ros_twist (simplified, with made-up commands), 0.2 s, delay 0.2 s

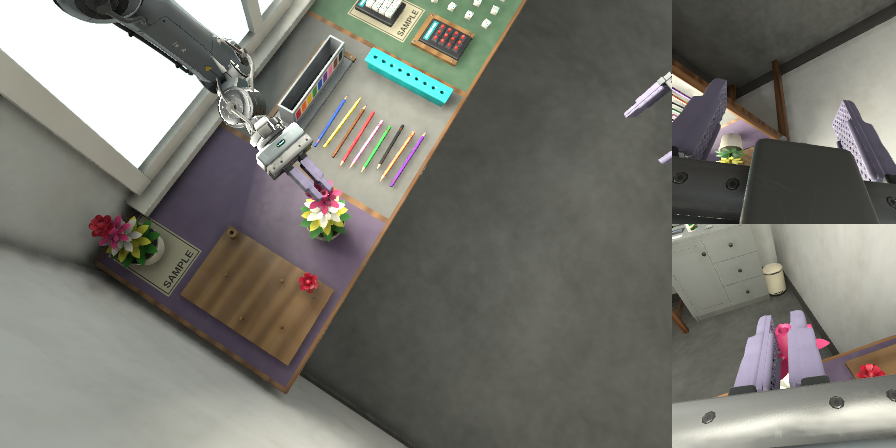R 235 -345 232, 93 31 -20, 32 -95 0, 14. L 414 219 287, 11 -32 -94, 97 -15 17, 94. Base. Camera 481 -441 957, -24 12 -96, 44 90 1

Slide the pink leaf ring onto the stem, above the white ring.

right_twist: {linear: {x: 0.003, y: 0.000, z: -0.045}, angular: {x: 0.01, y: -0.04, z: -0.03}}
right_gripper: {position: 0.010}
left_twist: {linear: {x: 0.000, y: 0.000, z: 0.000}, angular: {x: 0.00, y: 0.00, z: 0.00}}
left_gripper: {position: 0.094}
cmd_vel: {linear: {x: 0.000, y: 0.000}, angular: {z: 0.00}}
